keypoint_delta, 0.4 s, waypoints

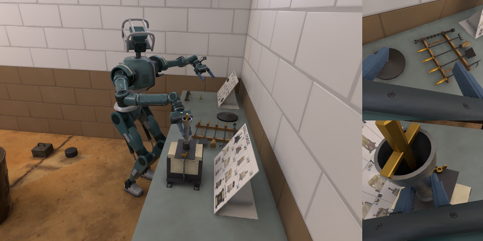R 42 562 1004, 33 61 -72, -91 0 -41, 26. L 224 485 1770, 56 55 -62, -74 0 -67, 110. Base. Camera 826, 1 44 90, 100 -2 0

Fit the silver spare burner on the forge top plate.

R500509500476500490524499511 L500500501 B500500500
